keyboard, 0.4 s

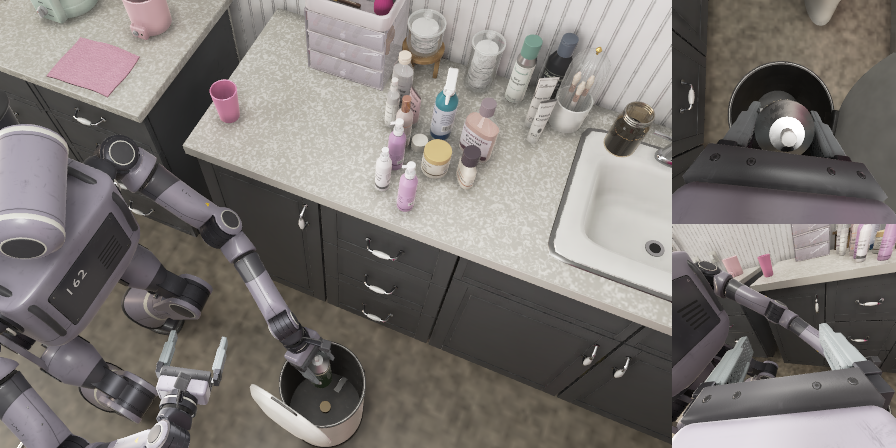R -298 1204 399, 11 22 97, 99 4 -12, 94. L -63 1613 463, 42 87 -26, -52 0 -85, 65. Camera 2074, -1 87 49, 100 1 0

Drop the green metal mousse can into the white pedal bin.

R> f35 L> f35 x10
